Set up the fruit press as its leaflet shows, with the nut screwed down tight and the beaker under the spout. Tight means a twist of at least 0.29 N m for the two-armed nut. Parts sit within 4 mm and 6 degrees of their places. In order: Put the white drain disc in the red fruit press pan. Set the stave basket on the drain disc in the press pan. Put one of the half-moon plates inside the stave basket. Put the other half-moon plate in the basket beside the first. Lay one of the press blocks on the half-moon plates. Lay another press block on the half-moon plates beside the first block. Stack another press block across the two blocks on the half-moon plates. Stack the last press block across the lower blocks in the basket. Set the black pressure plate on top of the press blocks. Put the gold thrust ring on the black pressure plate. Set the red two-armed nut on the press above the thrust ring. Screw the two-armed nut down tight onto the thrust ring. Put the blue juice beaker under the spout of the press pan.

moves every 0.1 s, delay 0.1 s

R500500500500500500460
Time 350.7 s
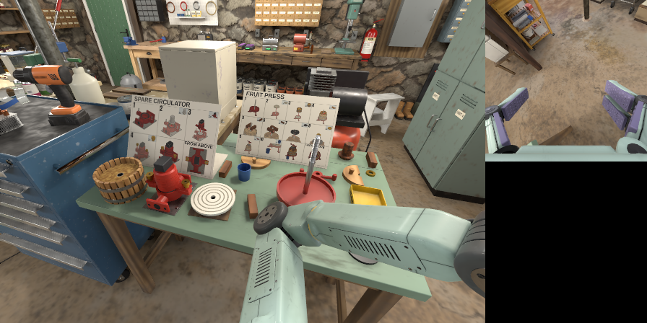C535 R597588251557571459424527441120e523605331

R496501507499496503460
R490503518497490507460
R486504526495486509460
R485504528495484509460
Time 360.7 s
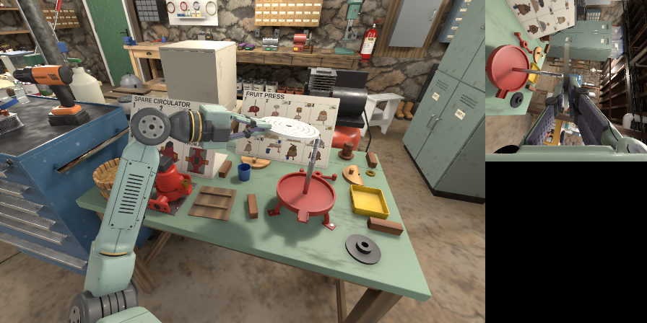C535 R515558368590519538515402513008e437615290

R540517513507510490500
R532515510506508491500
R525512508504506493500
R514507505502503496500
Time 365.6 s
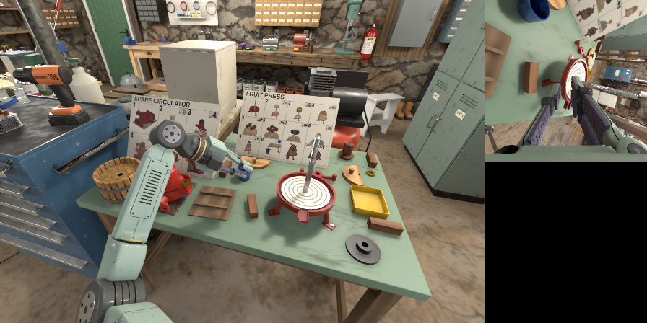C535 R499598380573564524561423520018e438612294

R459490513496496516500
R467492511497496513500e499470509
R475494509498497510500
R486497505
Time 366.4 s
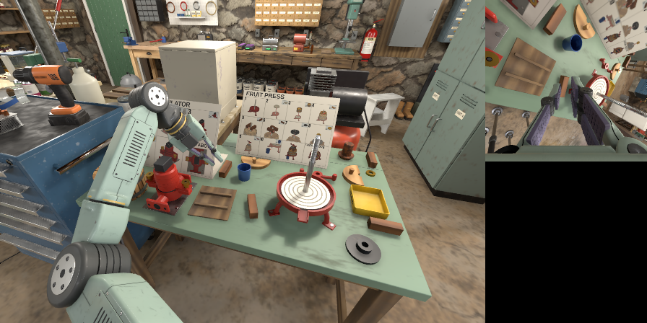C535 R479593386552582522577443529018e436592298

B506497506
B517491516
B530485528
B540480537
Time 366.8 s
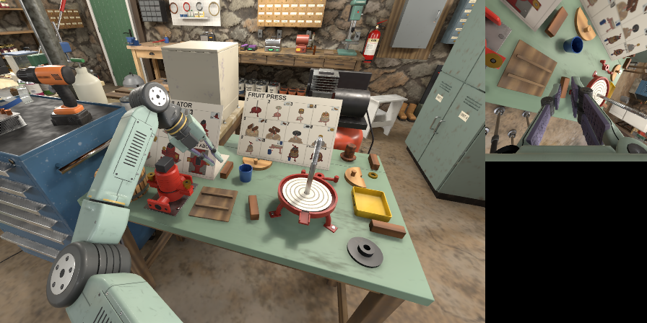C535 R479593387552583523577444529018e436592299

B548476544
B555473551
B559471554
B559472554
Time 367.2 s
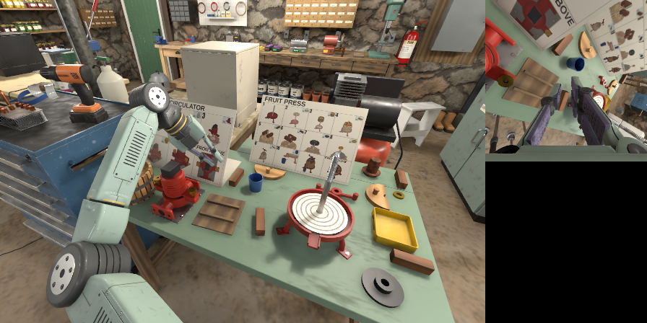C535 R479593387552583523578444529018e436592299

B556473552
B549476546
B542480539
B531485529
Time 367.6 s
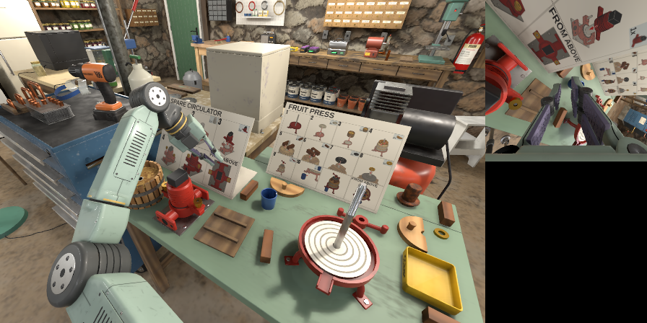C535 R479593386552583522578444529018e436592298

B519490519
hold
hold
hold
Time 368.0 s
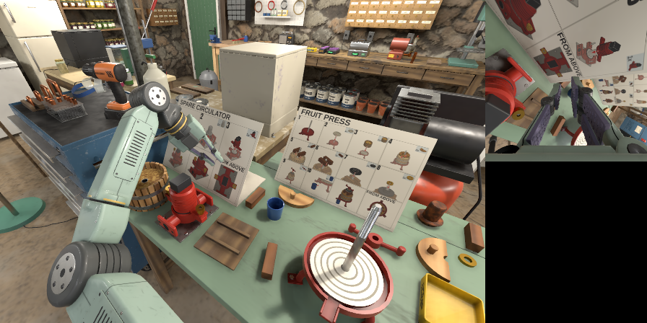C535 R479593386552583522578444529018e436592298

hold
hold
hold
R498501501500500501512
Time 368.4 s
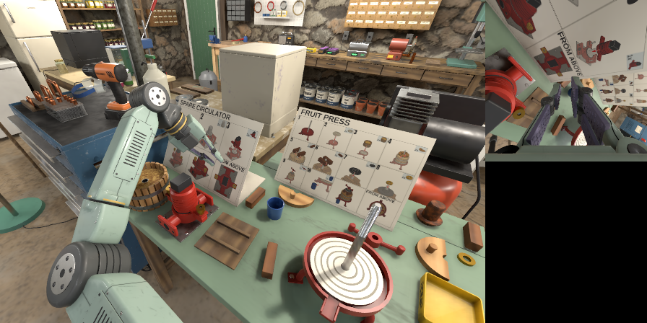C535 R479593386552583522578444529018e436592298

R486504504499499505500e495485495
R473508508498497510500e494474496
R462510511497496514500e498476499
R458512513497495516500
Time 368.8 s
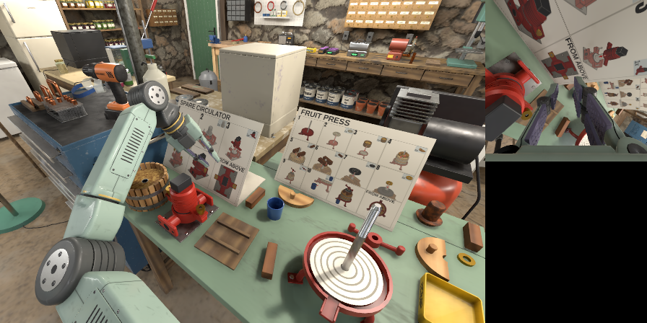C535 R473595388545586522581450531030e434587297

R457513513498495518500
R456512513498495518500
R457512513498495517500
R457512513498495517500
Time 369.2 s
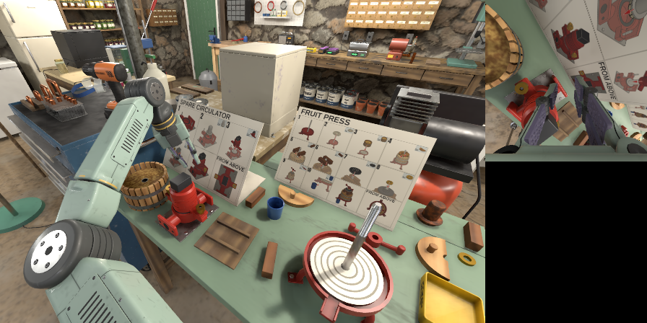C535 R458599393525594521587468537030e436579299

R461511512499496516500
R465509511499496515500
R471508509500496512500
R478506507500497509500
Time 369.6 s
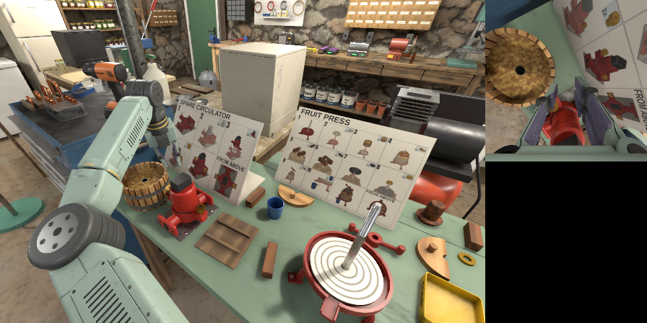C535 R439604398500598519589492544030e438573302

R487504504500499506500
hold
hold
hold
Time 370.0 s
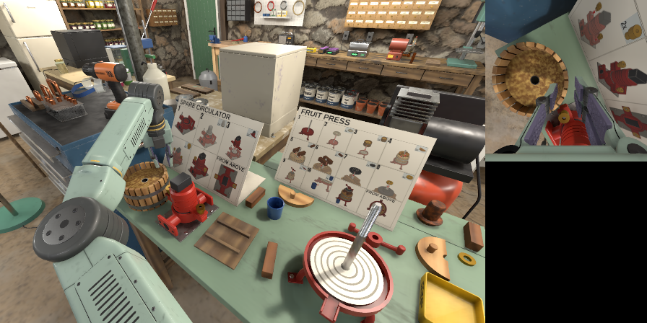C535 R433606400491598518589500546030e439572303

R500511503
R500522505
R499525505
R498520503501499500492
